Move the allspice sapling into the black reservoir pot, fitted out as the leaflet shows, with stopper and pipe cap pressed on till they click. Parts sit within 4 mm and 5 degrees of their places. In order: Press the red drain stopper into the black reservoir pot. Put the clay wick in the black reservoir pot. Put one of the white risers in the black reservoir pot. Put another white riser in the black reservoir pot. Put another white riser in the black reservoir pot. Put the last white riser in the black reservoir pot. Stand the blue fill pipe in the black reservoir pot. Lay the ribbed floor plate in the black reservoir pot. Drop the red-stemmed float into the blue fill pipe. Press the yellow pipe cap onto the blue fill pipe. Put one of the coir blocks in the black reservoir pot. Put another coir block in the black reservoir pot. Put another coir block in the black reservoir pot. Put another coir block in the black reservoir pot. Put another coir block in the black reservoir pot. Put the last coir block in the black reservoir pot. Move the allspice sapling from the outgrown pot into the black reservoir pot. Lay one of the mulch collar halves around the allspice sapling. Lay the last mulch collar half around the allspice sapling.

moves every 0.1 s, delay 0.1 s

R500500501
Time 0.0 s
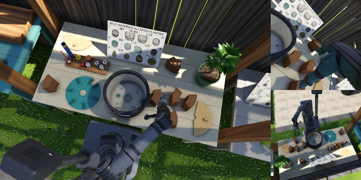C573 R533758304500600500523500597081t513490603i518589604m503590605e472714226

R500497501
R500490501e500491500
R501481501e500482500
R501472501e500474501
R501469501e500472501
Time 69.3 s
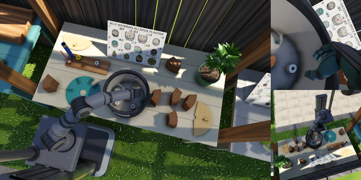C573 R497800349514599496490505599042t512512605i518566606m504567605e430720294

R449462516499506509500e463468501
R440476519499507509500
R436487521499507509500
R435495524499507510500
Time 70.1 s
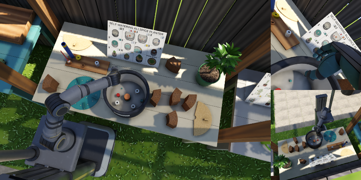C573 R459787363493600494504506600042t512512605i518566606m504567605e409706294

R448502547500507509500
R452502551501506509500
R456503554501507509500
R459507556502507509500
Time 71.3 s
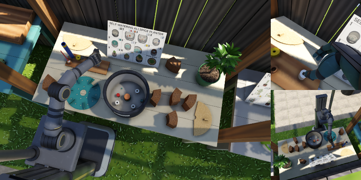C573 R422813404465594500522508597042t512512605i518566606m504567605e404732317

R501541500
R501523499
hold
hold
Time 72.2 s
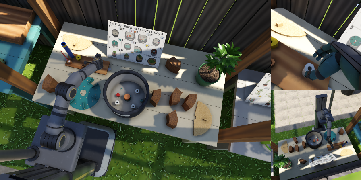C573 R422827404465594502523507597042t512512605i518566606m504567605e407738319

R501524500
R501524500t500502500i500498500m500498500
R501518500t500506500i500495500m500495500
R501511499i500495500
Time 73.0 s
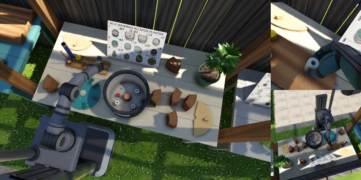C573 R422836404465594502523507597028t512519605i518558606m504559605e409745320

Rt501500500i500499500m500495500
Rt500501500i500497500m500499500
Rt501507498i499495498m500499499
Rt501513497i499492498m500499499
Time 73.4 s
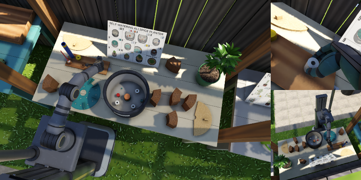C573 R422836404465594502523507597026t513518605i518557606m504556606e409745320

Rt501517496i499490497m500497499
Rt501515496m500496499
Ri500489497
hold
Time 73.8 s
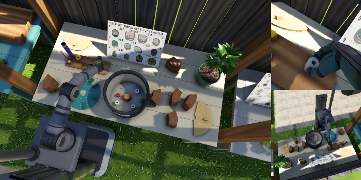C573 R422836404465594502523507597023t512521604i518556606m504556605e409745320

hold
R500484500
R500466500
R501447498500502500500
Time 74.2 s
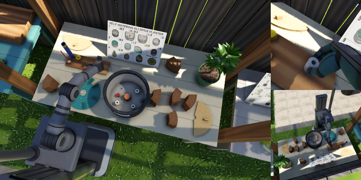C573 R422834404465594502523507597023t512521604i518556606m504556605e408742319

R504436495500504499500
R509431490500505500500
R515431485500506500500
R523436477500506500500e490457477
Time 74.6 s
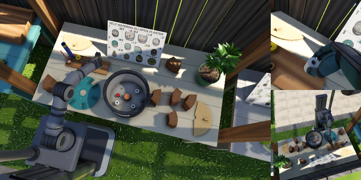C573 R424813402465594504527506596023t512521604i518556606m504556605e405726314

R529442470500507500500
R536450462499507500500
R541457457499507500500
R545465454500506500500
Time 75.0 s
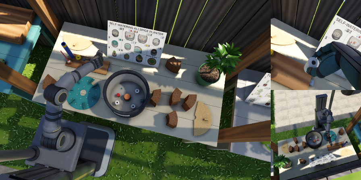C573 R433795393466594507534506594023t512521604i518556606m504556605e404714305

R547470452500506500500
R548473451500507500500
R549476450500507500500
R549481449500507500500
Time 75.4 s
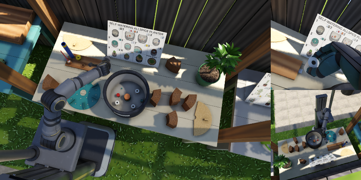C573 R449784377467594510542505591023t512521604i518556606m504556605e407707296

R549489449500506500500
R546508453500506500500
R540527459500506500500
R529548470500507500500
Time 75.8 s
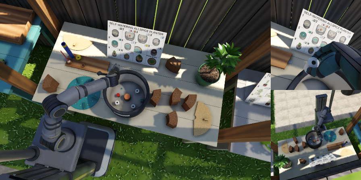C573 R465782361468594512548505588023t512521604i518556606m504556605e412705291

R519561481500507500500e521519512
R509569491
R504572496
R501572499
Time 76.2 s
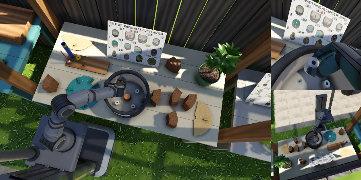C573 R471802355468594515554505584023t512521604i518556606m504556605e420713296

R500570499
R500560500500501499500
R500547500
R500528500
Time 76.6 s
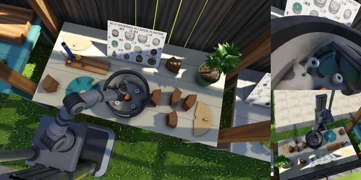C573 R472824355468594515554505584023t512521604i518556606m504556605e428724300

hold
hold
R500500500500500500500
hold
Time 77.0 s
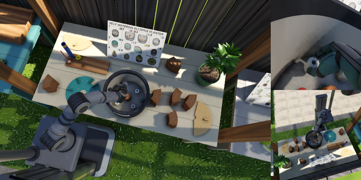C573 R472830355469594515554505584023t512521604i518556606m504556605e429726300

hold
R500501500
R500503500
R500505500
R500506499
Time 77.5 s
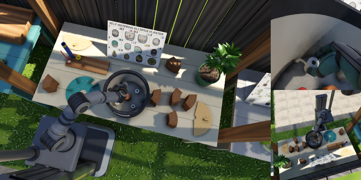C573 R472830355469594515555505584023t512521604i518556606m504556605e429727301

R500506499500500499500
R500506500
R500506500t501513497m500495498
R500507500
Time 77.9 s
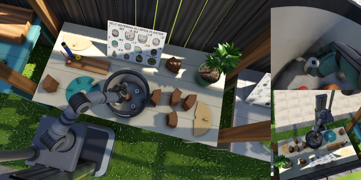C573 R472833355470594515555505584023t512521604i518556606m504556605e430728301

R500507500
R500507500
R500507500
R500506500
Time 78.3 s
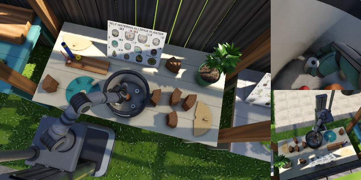C573 R472835355470594515554505584023t512521604i518556606m503556605e431729301

R500505500
hold
R500500500
hold
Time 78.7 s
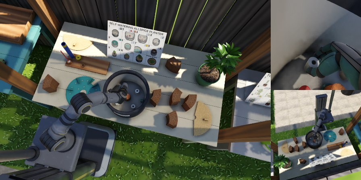C573 R472836355470594515554504584023t513521604i518556606m503556605e431730301

hold
R500500500
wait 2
Rt500509498i499493498m500498499
Rt500502500i500498500m500499500
Rt500499500i500501500m500501500
Rt500499500i500501500m500501500
Rt500498500i500502500m500502500
Rt500498500i500502500m500503500
Rt500494500i500508500m500507500
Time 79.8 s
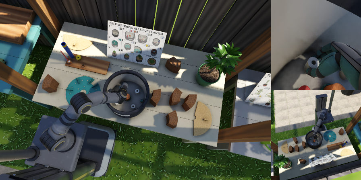C573 R472835355470594515555505584028t512518605i518558606m503558605e431730301

Rt500496500i500507500
Ri499505499
Ri499501499
R500495500
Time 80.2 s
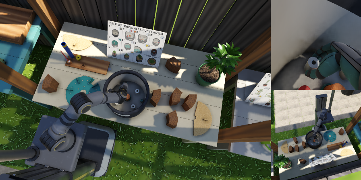C573 R472836355470594515555505584038t512514605i518565605m503564605e431730301

R500481500
R500465500
R500448500
R500437500t501497500i500503500m500503500
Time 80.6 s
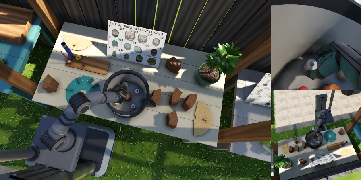C573 R472829355470594515555504584038t512514605i517565605m503564605e428723299

R499431500
R498430501
R495430503499498500500t500499500
R489432507499496499500
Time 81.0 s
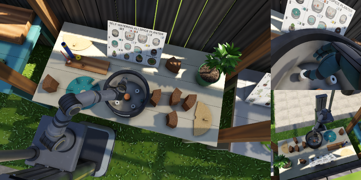C573 R471806355470594515555504584044t513511605i517567605m503567605e419711294

R481436513498493498500
R471442520498491497500
R460453527498490496500
R452465533498489495500
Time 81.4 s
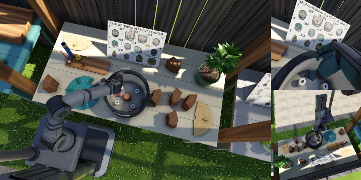C573 R465786359472595511548504588044t513511605i517568605m503567605e410703290

R446477537498488495500
R443486539498488495500
R442492540498488495500e477499508
R441496540499489495500
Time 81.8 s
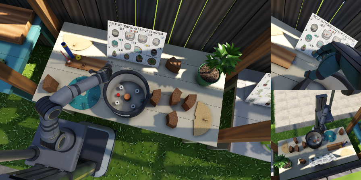C573 R447778371476597506537504593044t513511605i517568605m503567605e402701290

R441497540499488495500
R441497539499488494500
R441497539499488494500
R440497539500489494500
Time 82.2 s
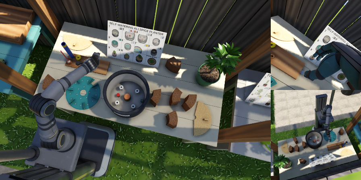C573 R427777383482598501524503597044t513511605i517568605m503567605e395703294

R440497540500489495500
R441496540501489495500
R441496540501488495500
R441497539501488494500
